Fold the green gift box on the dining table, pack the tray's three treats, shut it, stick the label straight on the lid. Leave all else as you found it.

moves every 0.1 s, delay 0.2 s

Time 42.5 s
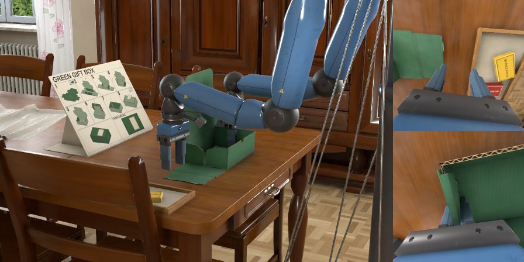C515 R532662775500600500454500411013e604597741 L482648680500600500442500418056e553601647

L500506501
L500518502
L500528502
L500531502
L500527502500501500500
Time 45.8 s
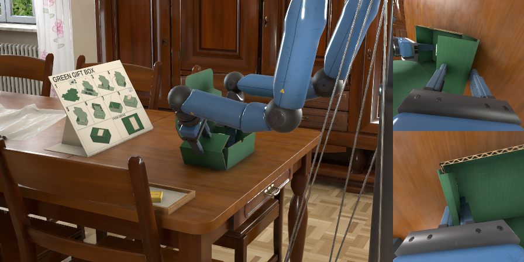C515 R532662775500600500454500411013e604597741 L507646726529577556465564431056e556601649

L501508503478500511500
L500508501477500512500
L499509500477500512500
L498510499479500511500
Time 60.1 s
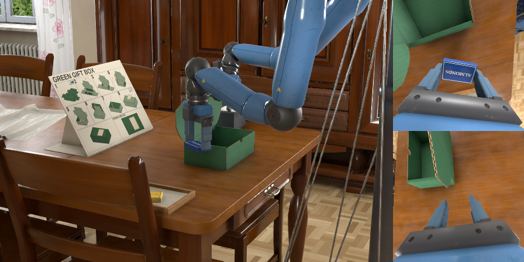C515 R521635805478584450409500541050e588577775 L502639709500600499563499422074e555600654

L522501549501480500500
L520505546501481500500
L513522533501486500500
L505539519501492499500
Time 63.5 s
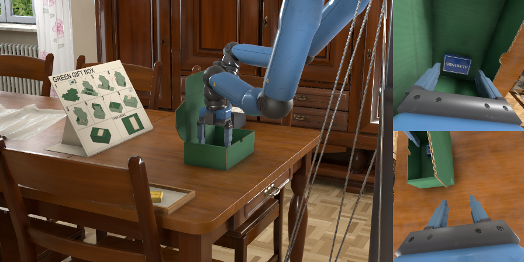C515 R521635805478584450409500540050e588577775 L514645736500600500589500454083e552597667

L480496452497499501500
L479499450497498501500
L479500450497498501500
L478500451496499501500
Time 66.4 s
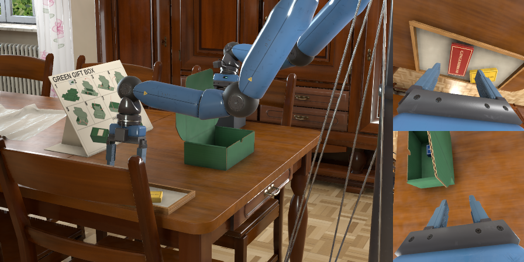C515 R521635805478584450409500541050e588577775 L447648668492598481592500462083e528592654

L500516500
L500510500
L501506500
L501502500
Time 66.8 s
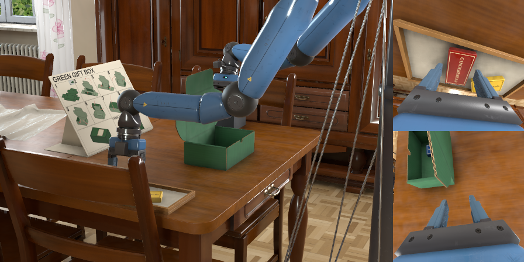C515 R521635805478584450409500541050e588577775 L447658668492598480593500462074e527592654

hold
L500500500
hold
hold
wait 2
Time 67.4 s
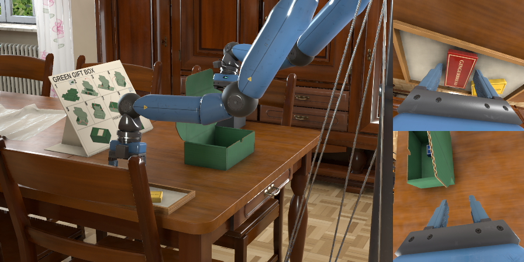C515 R521635805478584450409500541050e588577775 L448659668492598481593500462074e527592654

L501499499
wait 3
L500500500500500500495
hold
hold
L500499500500500500495
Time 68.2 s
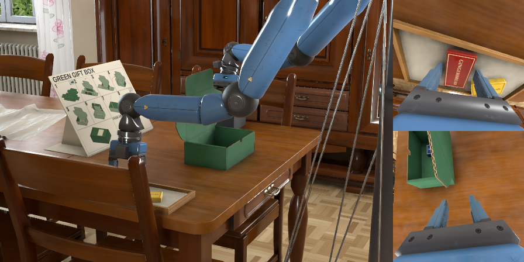C515 R521635805478584450409500541050e588577775 L448659667492598481593500462074e528592654

hold
L500500500500500500495
hold
L500500500500500500495
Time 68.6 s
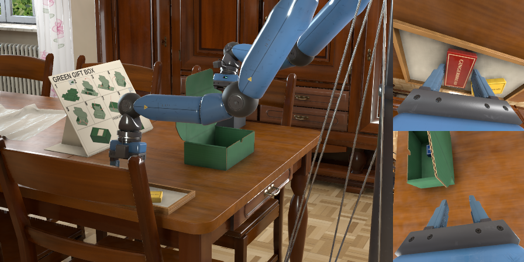C515 R521635805478584450409500541050e588577775 L448659668492598481593500462059e528592654

hold
L500499500500500500495
hold
hold
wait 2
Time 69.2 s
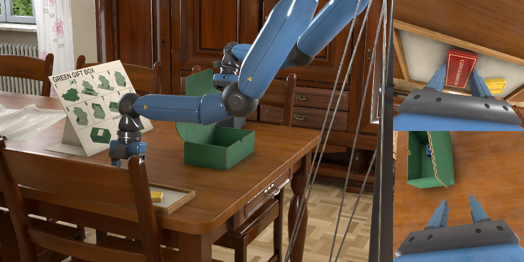C515 R521635805478584450409500541050e588577775 L448659668492598480593500462055e528592654

L501480500500501500500
L503461502500502500500
L515458508500508500500
L528467514500516500500
L539480520500522500500
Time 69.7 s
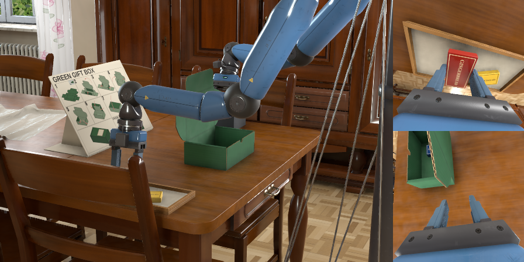C515 R521635805478584450409500541050e588577775 L450647669491598481590500457055e531593653

L545491524500525499500
L548496524499527499500
L548497525500527499500
L547497526500527499500
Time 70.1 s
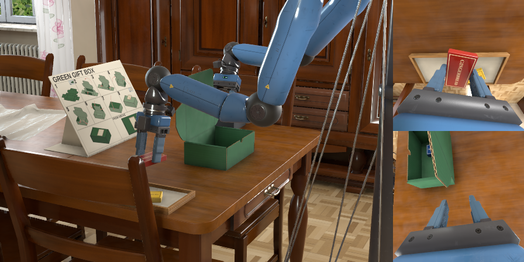C515 R521635805478584450409500540050e588577775 L469641679484598485569500427055e547599651

L546497528500527500500
L544497532500526500500
L541497536500524499500
L535498541500522499500
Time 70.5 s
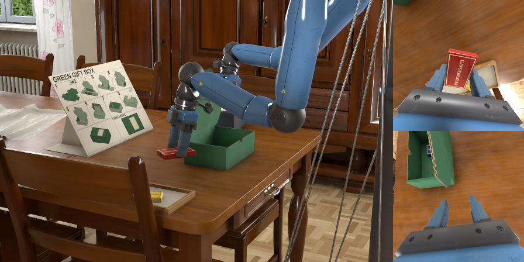C515 R521635805478584450409500540050e588577775 L488639691480598492535500406055e560601646

L529498546501521499500
L526498549501519499500
L524498550500518500500
L524499551500518500500
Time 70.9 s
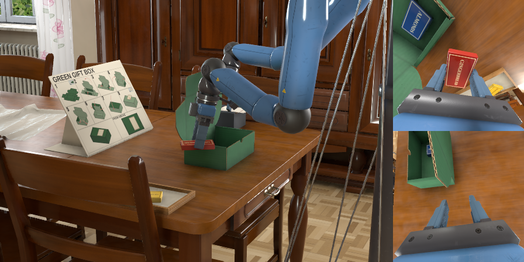C515 R521635805478584450409500540050e588577775 L502639710479598499504500400055e561601649

L524499550501518499500
L524498550501518499500
L524498550501517500500
L523500550500517500500
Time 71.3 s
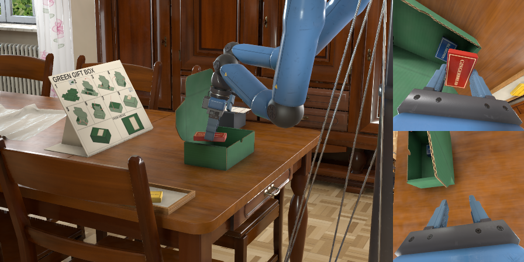C515 R521635805478584450409500541050e588577775 L512638732480598504477500403055e558599660

L521504547500517500500
L514521535501512500500
L507539521501507499500
L500545510
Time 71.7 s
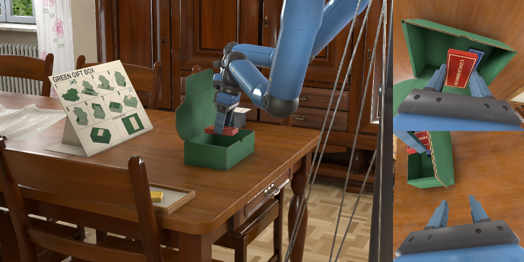C515 R521635805478584450409500541050e588577775 L521642752481598508456499410055e557596671

L497541503
L498527500
L499513499
L500505499
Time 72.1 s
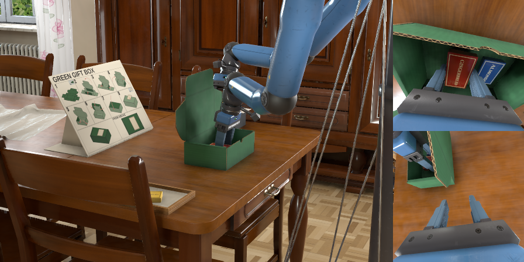C515 R521635805478584450409500541050e588577775 L521659754482598509454500411055e556595673

L500504499
hold
L500501500500500500500
hold
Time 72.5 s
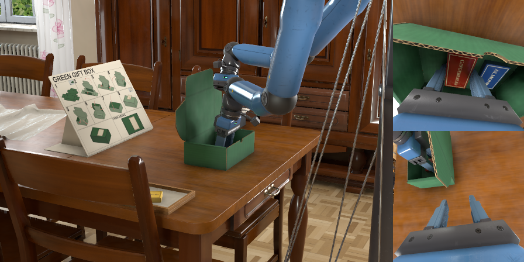C515 R522635805478584450409500541050e588577775 L521661754481598510454500411055e556595673

hold
L500500500
hold
hold
hold
L500500500500500500510
L500500500500500500509
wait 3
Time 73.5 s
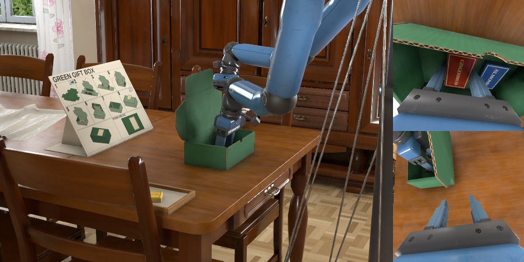C515 R521635805478584450409500541050e588577775 L521661754481598510454500411065e556595673

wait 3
L501480499
L501460498
L500452494
L497455487500499500500
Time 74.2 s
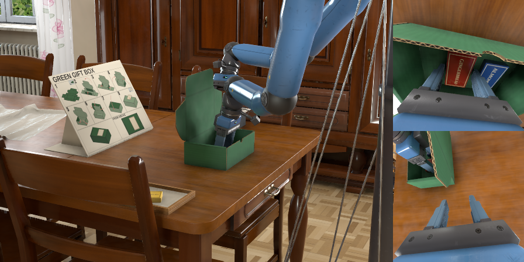C515 R521635805478584450409500541050e588577775 L521655754481598510454500411064e557596672

L489471472499497500500
L481489457499496500500
L478498450500496500500
L477499449500495500500
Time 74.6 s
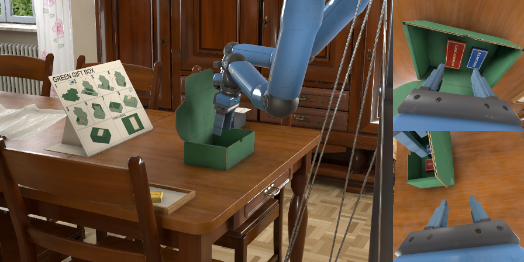C515 R522635805478584450409500541050e588577775 L516639743481598509457500410064e557598665

L477500449499495500500
L478500450499495500500
L478500450499495500500
L477500450499495501500
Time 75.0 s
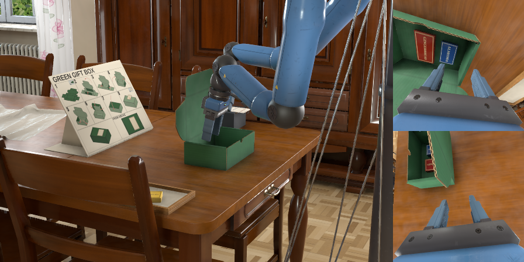C515 R521635805478584450409500540050e588577775 L507639723481598508463500407064e560601651

L477500450500495501500
L477500450500495500500
L476501450499495500500
L475502451499494501500
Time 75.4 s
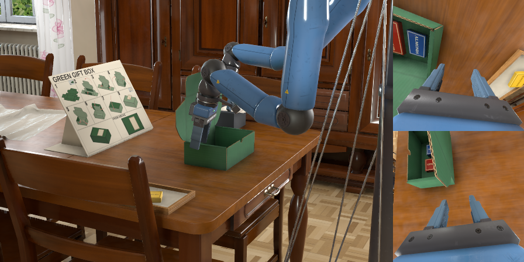C515 R521635805478584450409500541050e588577775 L497639702481598507470501405064e565602643

L474502452499493501500
L473503451499493500500
L473504451499493500500
L472504451499492501500
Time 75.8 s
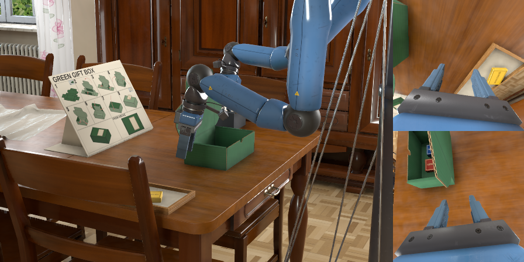C515 R521635805478584450409500541050e588577775 L486640680480598505478500402064e566602641

L472503452499492501500
L474504454500492500500
L479512462500494500500
L484519472499496501500
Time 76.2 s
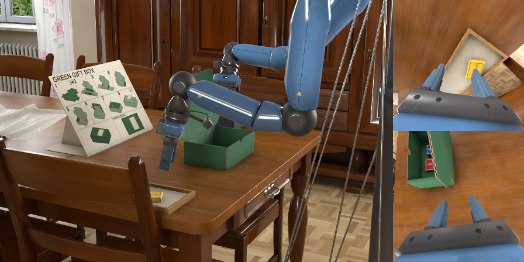C515 R521635805478584450409500541050e588577775 L474642659480598503490501401064e562602642

L491513485
L497504495499499500500
hold
hold
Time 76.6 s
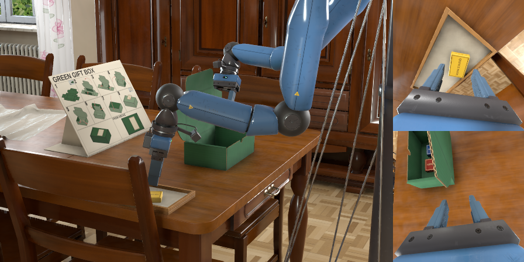C515 R521635805478584450409500541050e588577775 L469647649479598501495500400064e560601641

L501515500500499501500
L501529500
L501526500500499500500
L500517500
